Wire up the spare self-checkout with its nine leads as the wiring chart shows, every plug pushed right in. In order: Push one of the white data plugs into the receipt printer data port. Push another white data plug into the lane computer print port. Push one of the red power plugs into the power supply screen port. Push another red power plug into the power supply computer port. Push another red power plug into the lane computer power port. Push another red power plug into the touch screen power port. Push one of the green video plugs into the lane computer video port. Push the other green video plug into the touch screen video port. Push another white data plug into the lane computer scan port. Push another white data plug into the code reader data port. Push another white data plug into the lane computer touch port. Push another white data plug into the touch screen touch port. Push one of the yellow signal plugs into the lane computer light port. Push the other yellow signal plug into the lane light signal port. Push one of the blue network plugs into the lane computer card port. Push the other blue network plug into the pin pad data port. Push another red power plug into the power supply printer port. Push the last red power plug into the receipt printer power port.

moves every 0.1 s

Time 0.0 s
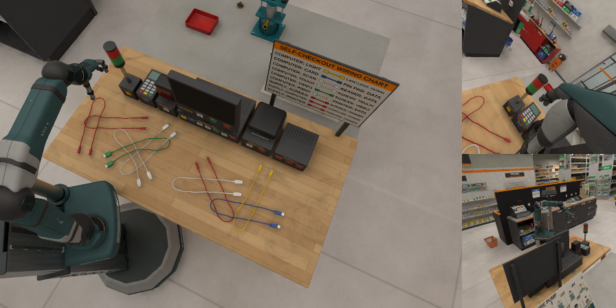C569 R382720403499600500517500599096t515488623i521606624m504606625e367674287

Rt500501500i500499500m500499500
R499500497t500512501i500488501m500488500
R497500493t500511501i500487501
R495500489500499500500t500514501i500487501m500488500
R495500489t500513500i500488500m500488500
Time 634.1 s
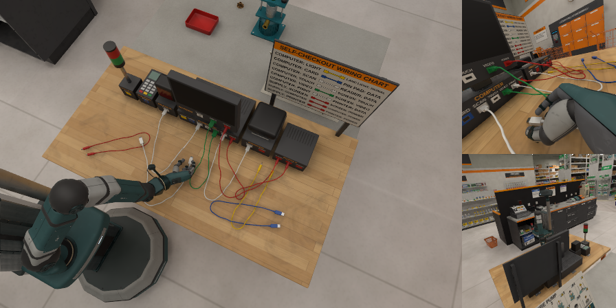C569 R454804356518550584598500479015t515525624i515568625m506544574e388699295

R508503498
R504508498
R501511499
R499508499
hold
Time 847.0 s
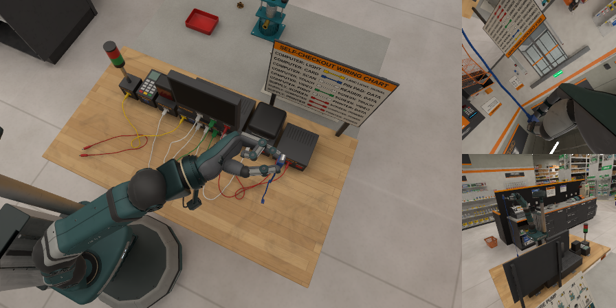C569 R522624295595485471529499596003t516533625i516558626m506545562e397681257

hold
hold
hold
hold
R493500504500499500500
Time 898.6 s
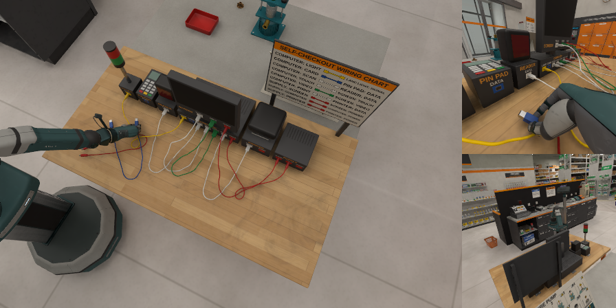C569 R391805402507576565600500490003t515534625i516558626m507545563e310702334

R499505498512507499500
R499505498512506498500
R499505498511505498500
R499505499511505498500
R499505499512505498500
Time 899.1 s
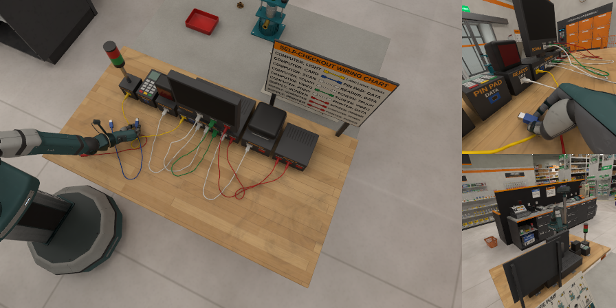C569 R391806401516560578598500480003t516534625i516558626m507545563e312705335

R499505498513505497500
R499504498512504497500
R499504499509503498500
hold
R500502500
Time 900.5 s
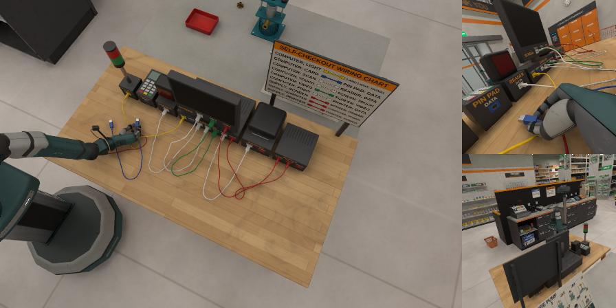C569 R390806401522545586597500475004t516532624i516560626m507543569e315709336

Rt499498500i500504499
Rm500500504
Ri500503500
Rt498498500i499502500m500500502
Ri500501500
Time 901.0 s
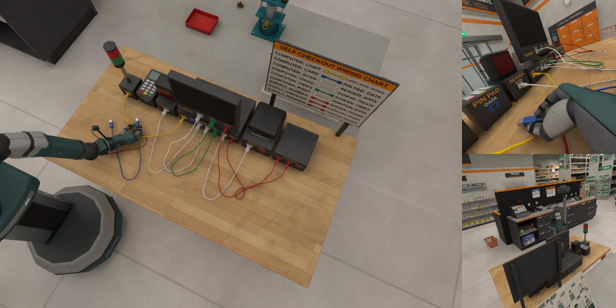C569 R390806401522545586597500475006t516532624i516563625m506543574e315709336

Rt499503500i500499500m500501500
Rt500507499i501495499m500500498
R500501500t500511497i501491497m500500497
Rm500500497
Rt500510497i501491498m500500497
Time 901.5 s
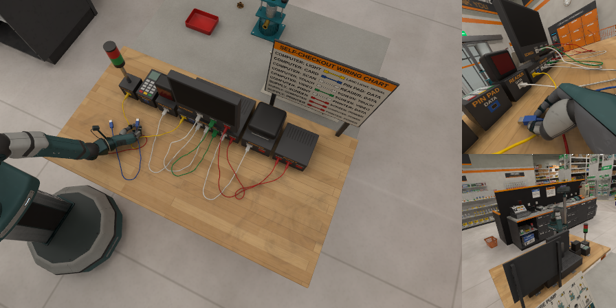C569 R390807401522545586597500475002t517535624i516561624m506544571e315709336

Rt500515495i502486496m500500497
Rt500516494m500500497
Rt500517494i502485494m500500497
Rm500500497
Rm500500497
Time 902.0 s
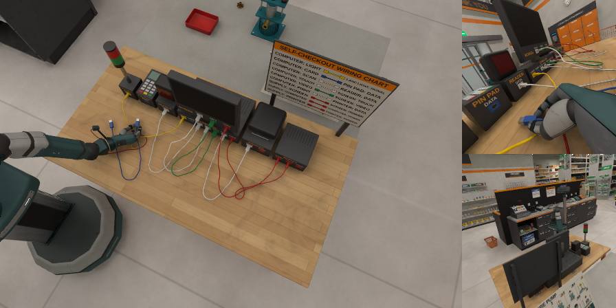C569 R390806401522545586597500475001t516535624i516560624m507544567e315709336

R500499500m500500497
R500492500
R500483500t500514495i502488496m500500497
R500479499t500508497i501493498m500501498
R500480499t500506498i501495499
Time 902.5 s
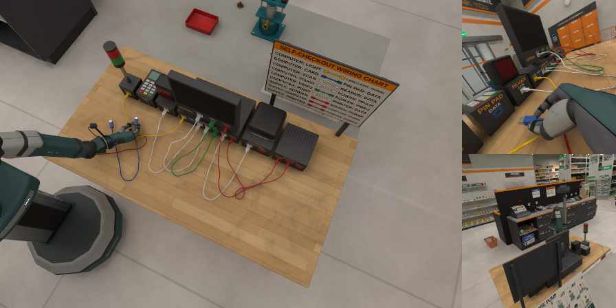C569 R390800401522546586597500475002t516535624i516561624m507544563e312705335

R500488500m500501499
R500495500
hold
hold
R508502500500501500500
R516504500
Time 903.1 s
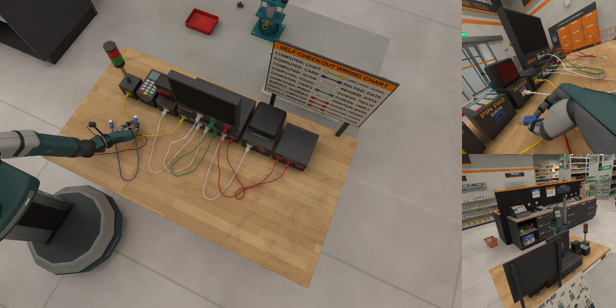C569 R391798401523546586597500475003t516535624i516561625m507545562e312704334

R521506499499502500500
R522507499499502500500
R518508500
R512509502
R507510502
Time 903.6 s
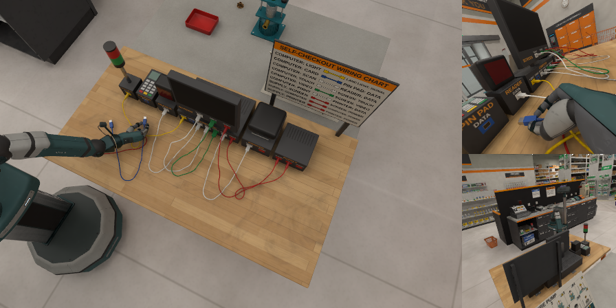C569 R401802402525546585596500472003t516535624i516561625m507545562e316710335

R504509502
R502506502
hold
hold
R500500499
hold
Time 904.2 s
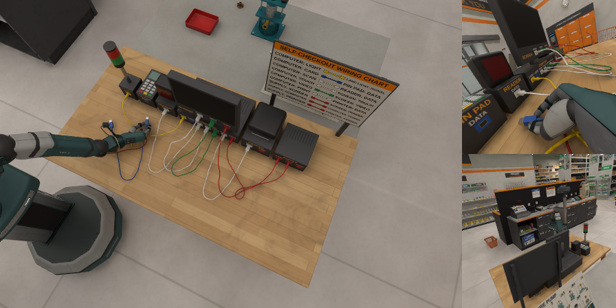C569 R402805403525546585596500472003t516535624i516561625m507545562e318712336

hold
Rt500503499i500497499
Rt500501500i500499500
Rt500498500i500502500
Rt500496500i500504500
Rt500496500i500505500
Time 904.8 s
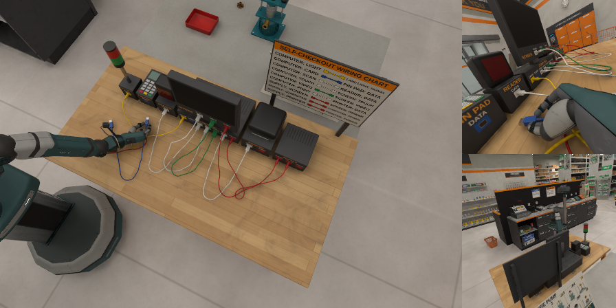C569 R402805403525546585596500472006t516533624i516563625m507545562e318712336

Rt500495500i500503500m500500501
Rt500495500i500502500m500499505
Rm500499506
Rm500500506
Ri500501500m500500503
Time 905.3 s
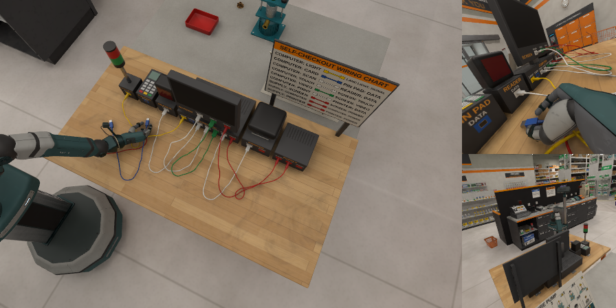C569 R402805403525546585596500472013t516527624i516567625m507544568e318712336

Rm500500502
Rm500500502
R500496500
R500488500m500500502
R499481496497500501500m499500502
R497478488492499502500m499500502
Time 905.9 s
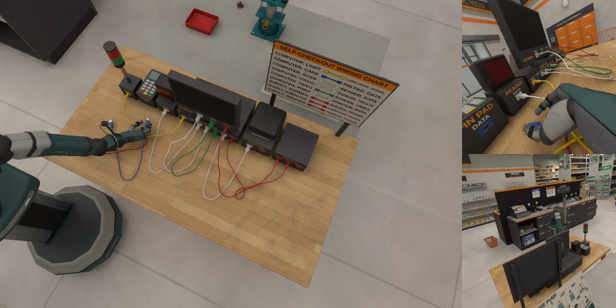C569 R402801402524548585596500472014t516527624i516568625m507544572e316709334

R496481481488498503500m500500502
R496488478486498504500m500500502
R496494480487498504500
R497497485490498503500
R499497491494499502500
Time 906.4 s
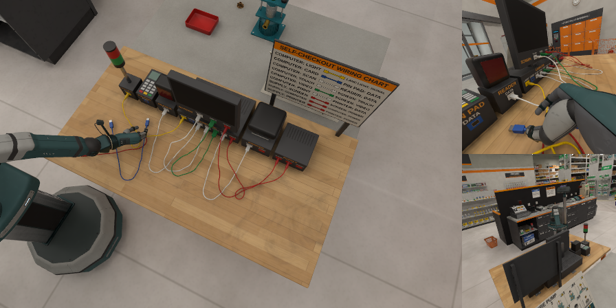C569 R400796392519565574597500476014t516527624i516568625m506544574e310699328

hold
hold
hold
R501504507499499500500
R503509515499497500500
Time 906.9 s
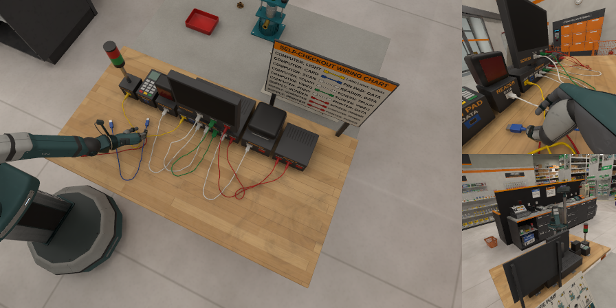C569 R400796392517567572597500476014t516527624i516568625m506544574e310699328

R505514522498496500500
R506515523498496500500
R505515517499497500500
R502515509
R501514503
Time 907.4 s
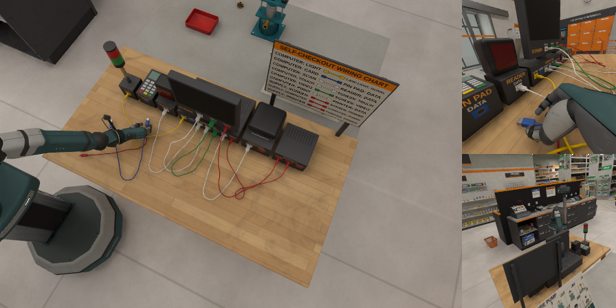C569 R402804401513569571598500482014t516527624i516568625m506544574e315707333

R500513500500500500500
R500507500
R499505499
Rt499504499i500496499m500500499
Rt499509498i500491498m500500497
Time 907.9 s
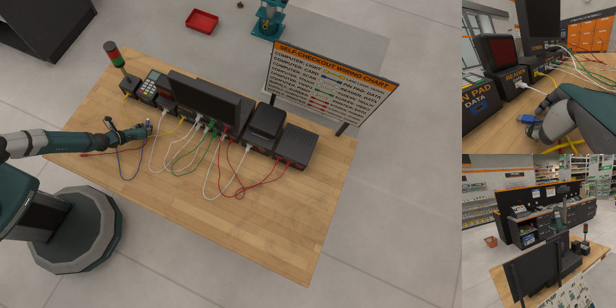C569 R402806402514569571598499482013t517528624i516567625m506544574e316708334

R499504500t499511497i501489497
R497501500t499509498m500500497
R494498500499499501500t499506499i500495499m500500497
R491498500t498497501i499502501m500500497
R491498501500499500500t499495502i499504502m500500497
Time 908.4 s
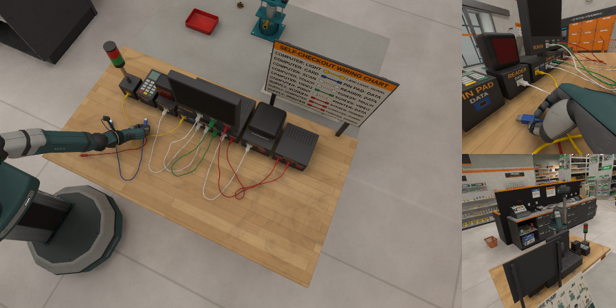C569 R399806402512570571598500483004t516533623i516562624m506544569e315707334

R494499501t499495501i499504501m500500497
Rt499496501m500500499
Rt499495501i499504501m500500504
Rt499495501
R500499500t499494501
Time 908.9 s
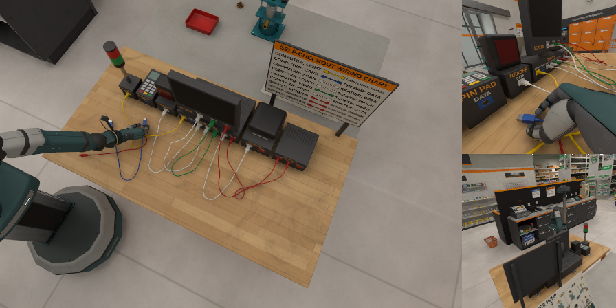C569 R398806402512569571599500483013t515527624i515567626m506544570e314706334

R501493500i500501500m500500502
R503485498501501500500m500500502
R501482490505504499500t500501500m500500502
R498484481509506497500m500500502
R495490477512508497500m500500502
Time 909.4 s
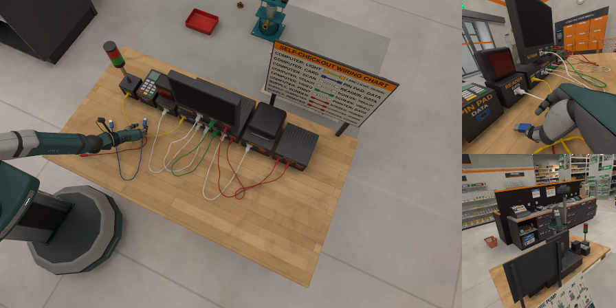C569 R399799397518563576597499477016t515525625i515568626m506543573e312702331

R495494478513508497500
R496497483510506497500
R497498488507504498500
R499499494
hold
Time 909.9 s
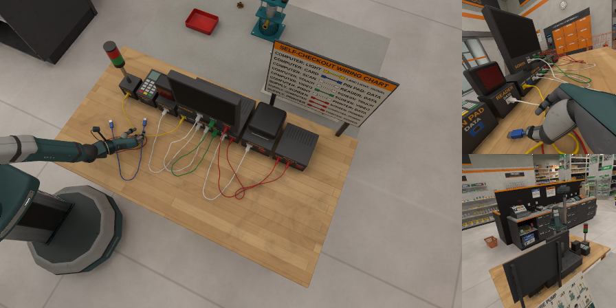C569 R397797391526551582595500470015t515525625i515568626m506543574e312701329

hold
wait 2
R494496503500499500500
R487491507500498500500
R479484513500496500500
R473479518500495500500
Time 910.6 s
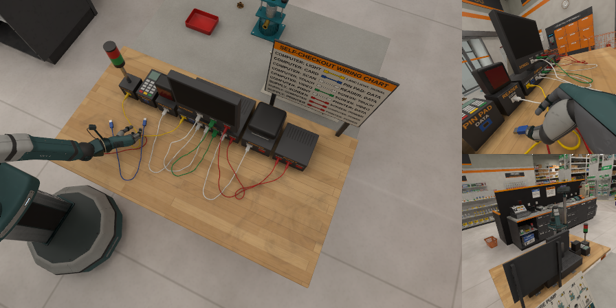C569 R393793393524551582596500472015t515525625i515568626m506543574e309698329

R469477520501494500500
R469477520501494500500
R476483516500495500500
R483489512500496500500
R491494506
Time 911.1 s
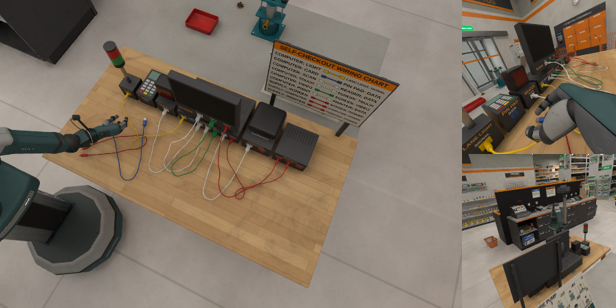C569 R380784401517551584598500481015t515525625i515568626m506543574e299691328

hold
R499499501
R500500501
hold
hold
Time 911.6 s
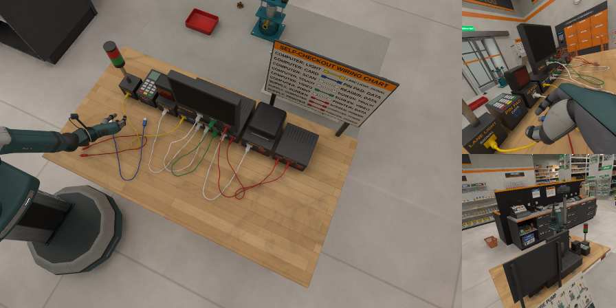C569 R379783402516551585598500481015t515525625i515568626m506543574e298690328

B503500500
B514500500
B529500499
B543500498
B554500498
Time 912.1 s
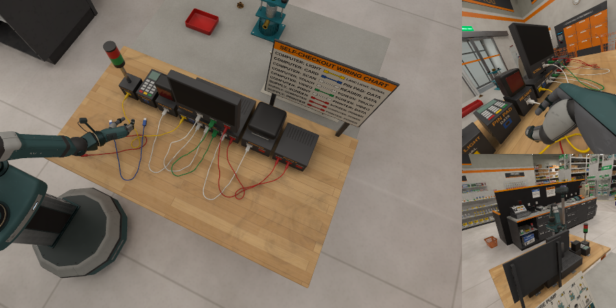C569 R391783396516551585598500481015t515525625i515568626m506543574e308690323

B560500498
B562500498
B559500497
B551500498
B540500498
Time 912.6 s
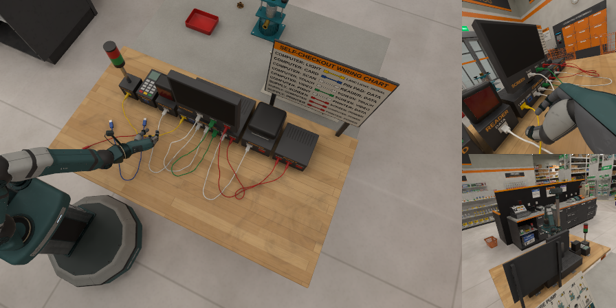C569 R418783383517551584598500480015t515525625i515568626m506543574e335690310

B526500499
hold
hold
hold
hold
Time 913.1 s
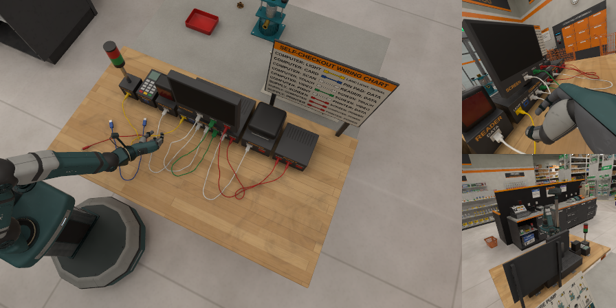C569 R422783381517551584598500480015t515525625i515568626m506543574e341690307

hold
hold
hold
hold
R494504503500499500500
R486509506500498500500
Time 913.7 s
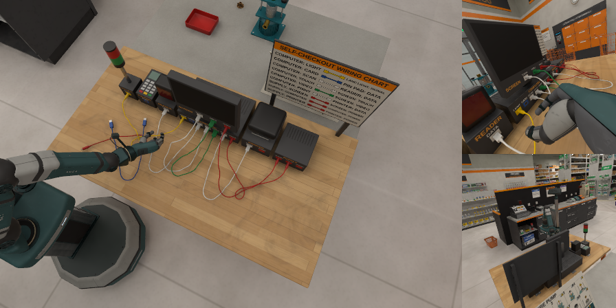C569 R421784381517551585598500481015t515525625i515568626m506543574e341691308

R476516510500496500500
R469521514500495500500
R465523516501494500500
R467522516501494500500
R473517512500495500500
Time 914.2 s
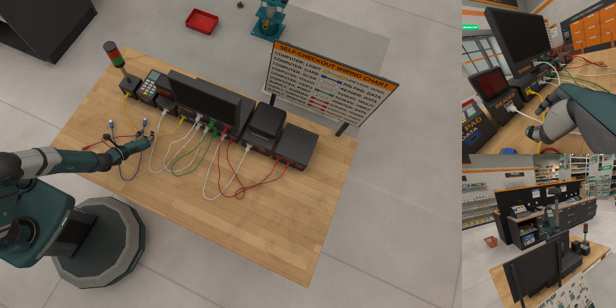C569 R406794388509550586599500490015t515525625i515568626m506543574e341694314

R481511509500496500500
R490506505
hold
R499500501
hold
hold
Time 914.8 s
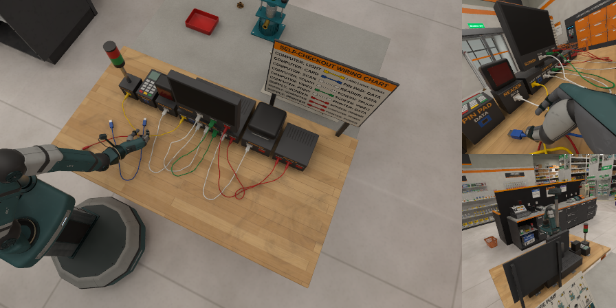C569 R401797390506550586600500493015t515525625i515568626m506543574e340695317

hold
R499503508500499500500
R497506518500497500500
R496509526500496500500
R495511528500496500500
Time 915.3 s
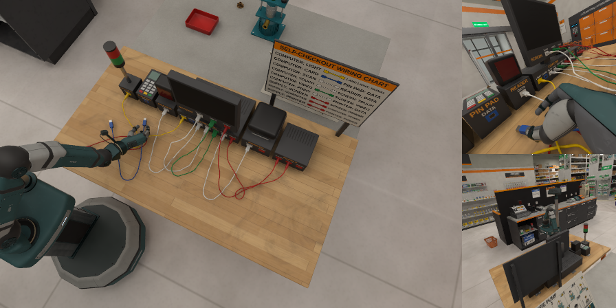C569 R400800398502550586600500497015t515525625i515568626m506543574e341698320

R497513521500497500500
R498514512
R499514504
R499513500
R500508500
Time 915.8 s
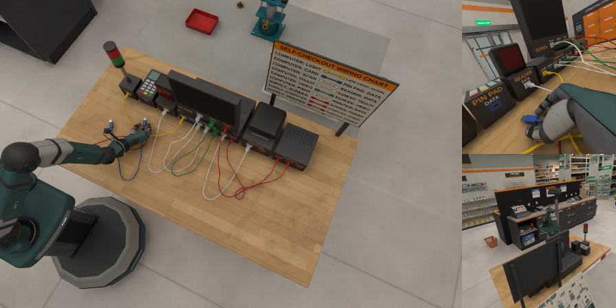C569 R399806403500550587600500499015t516525625i515568626m506543574e343704325

R500503500500500500500
hold
hold
Rt499506500i500495500
R500502500
Ri500494500
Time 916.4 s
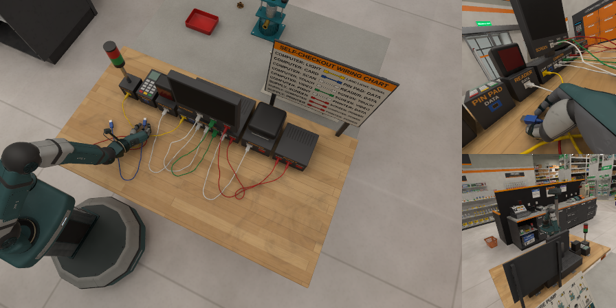C569 R399806403501550587600500499009t517530625i516565626m506543574e344704326

Rt499506500i500494500
Rt499505500i500494500
Rt498506500i500493500
Rt498506499i500492499
Rt499507498i501492498
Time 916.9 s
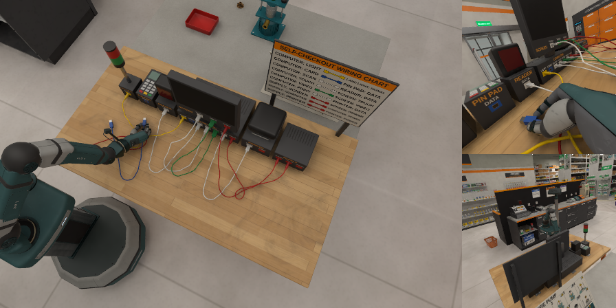C569 R399806403501550587600500499003t516534625i516560627m506544574e344704326

Rt500515495i502484495m500500497
Rt501521492i504478491
Rt501522492i504478491m500500497
Ri503478491m500500497
Rm500500497
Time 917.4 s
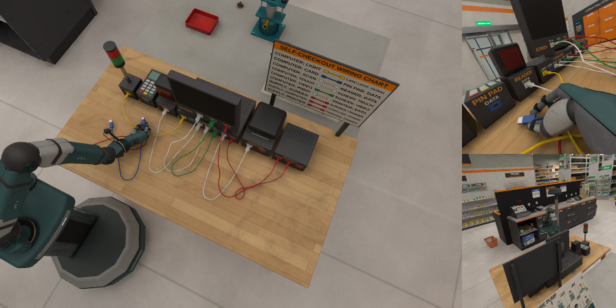C569 R399806403500550587600500499001t517535625i523558627m506544570e344704326

Rm500500497
hold
Rm500500497
R500497499
R500488499
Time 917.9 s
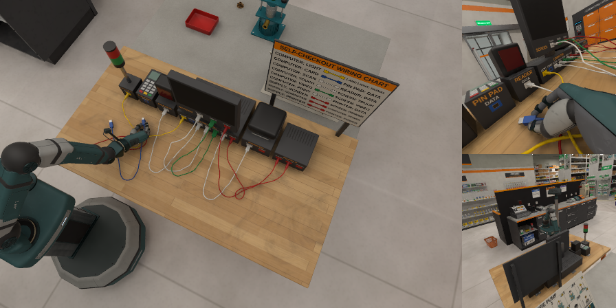C569 R399806403500550587600500499001t514536625i521558627m506544566e343704325

R508480496501502500500t501518494i498481493m500500497
R521476489504505499500t503512496i497487495
R533480481506508499500t503510497i497489496
R542485477507510499500m500501498
R545489475507510499500
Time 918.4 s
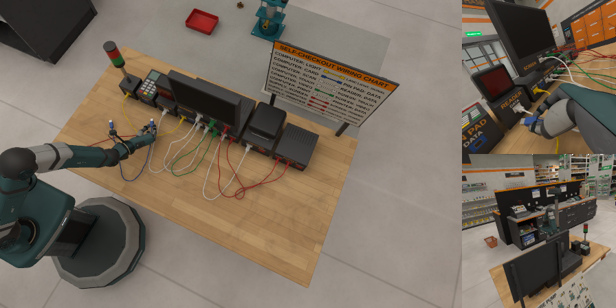C569 R414795395511543590599500488002t513535625i516559626m506544563e345700320

R546491475508510499500
R539493479507509499500
R529494484505506499500
R517497489503504499500
R508498494
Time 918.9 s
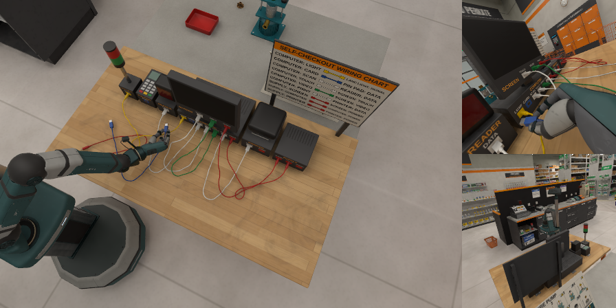C569 R429792387522534591597500477002t513535625i516559626m506545562e351703316

hold
hold
hold
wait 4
B497500500
R500500499 B486500500
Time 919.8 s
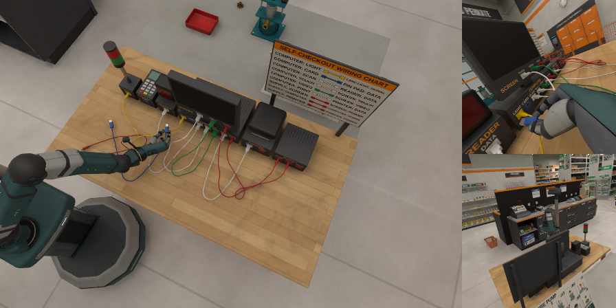C569 R429792387522534591597500476002t513535625i516559626m506545562e351703316

B471500501
B456500501
R498499501 B446500502
B440500502
B439500502
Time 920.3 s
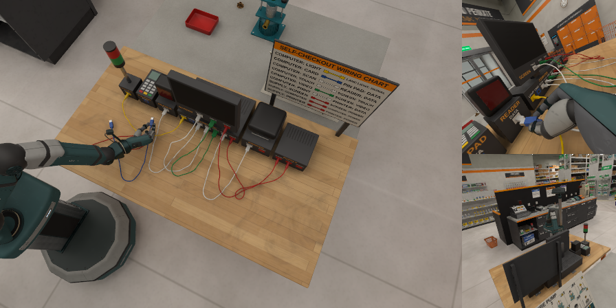C569 R409792397522534591597500477002t513535625i516559626m506545562e331703326

B441500502
B448500502
B460500501
B474500500
hold
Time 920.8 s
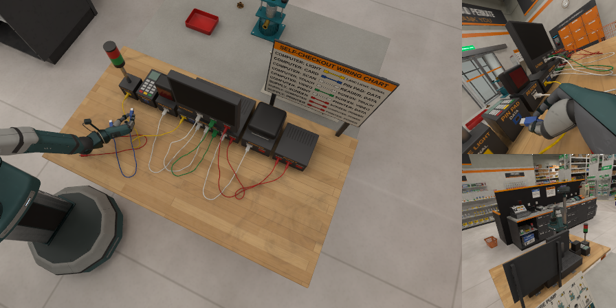C569 R386792408522534591597500477002t513535625i516559626m506545562e310703336

hold
hold
hold
hold
hold
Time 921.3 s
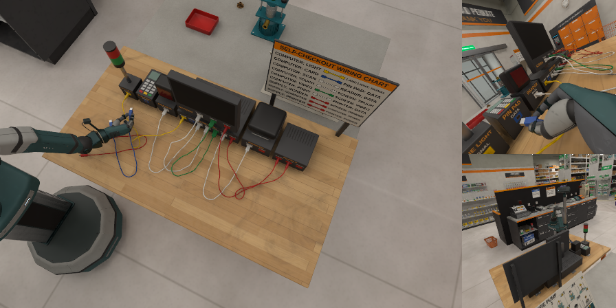C569 R386792408522534592597500477002t513535625i516559626m506545562e309703336

R501499499
R507496497500501500500
R516492493499503501500
R529487487499505502500
R538481483499506502500
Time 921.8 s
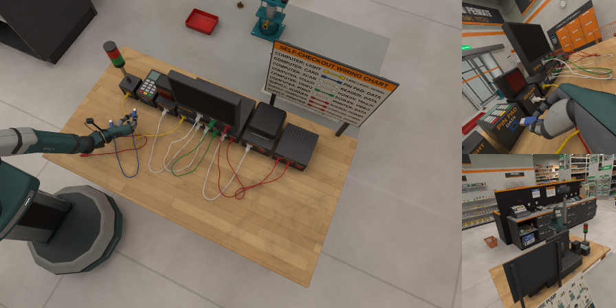C569 R393789406524535590596501474002t513535625i516559626m506545562e310702334

R544479480498507502500
R547479479498507503500t501512497i502487496
R549485478498507503500t501514496i502485495
R550493477498507503500t501516495i502483494
R551504476498507503500t502518494i502482493
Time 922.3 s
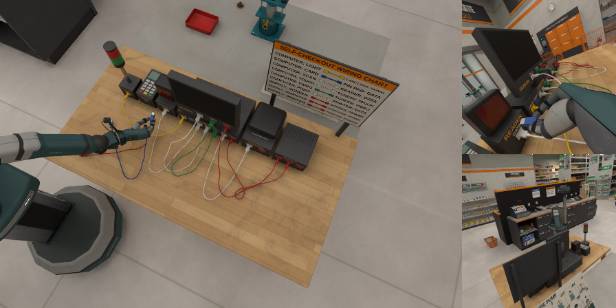C569 R417781396533539586592505462002t512534625i516559626m506545562e315704328

R550513476499507503500t503520493i503480492
R548520477499506502500t504522492i504478491
R547522478499506502500
R542521484499505502500
R536519492499503502500
